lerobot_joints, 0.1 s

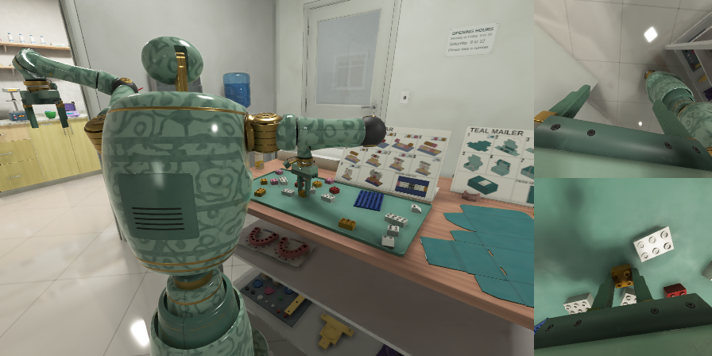R joints 108 86 -116 130 -128 89 -114, 355 -376 26, -1 0 -100, 74 67 0, 30. L joints 124 12 63 99 13 136 8, 251 580 335, 0 0 -100, 0 -100 0, 110. Torso joints 245. Base. Camera -642 -295 453, 94 7 -34, 7 -100 -2
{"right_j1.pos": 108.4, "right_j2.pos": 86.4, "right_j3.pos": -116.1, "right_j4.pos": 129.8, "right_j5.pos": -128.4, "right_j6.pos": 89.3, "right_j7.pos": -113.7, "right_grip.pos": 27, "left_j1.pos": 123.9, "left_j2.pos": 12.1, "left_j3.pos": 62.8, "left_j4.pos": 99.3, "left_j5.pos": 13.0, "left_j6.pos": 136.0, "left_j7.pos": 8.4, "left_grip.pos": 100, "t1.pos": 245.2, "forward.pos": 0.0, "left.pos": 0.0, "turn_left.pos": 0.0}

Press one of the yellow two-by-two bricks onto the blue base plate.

{"right_j1.pos": 109.0, "right_j2.pos": 86.8, "right_j3.pos": -115.4, "right_j4.pos": 130.2, "right_j5.pos": -128.2, "right_j6.pos": 90.7, "right_j7.pos": -114.4, "right_grip.pos": 0, "left_j1.pos": 123.9, "left_j2.pos": 12.1, "left_j3.pos": 62.8, "left_j4.pos": 99.3, "left_j5.pos": 13.0, "left_j6.pos": 136.0, "left_j7.pos": 8.4, "left_grip.pos": 100, "t1.pos": 245.2, "forward.pos": 0.0, "left.pos": 0.1, "turn_left.pos": 0.0}
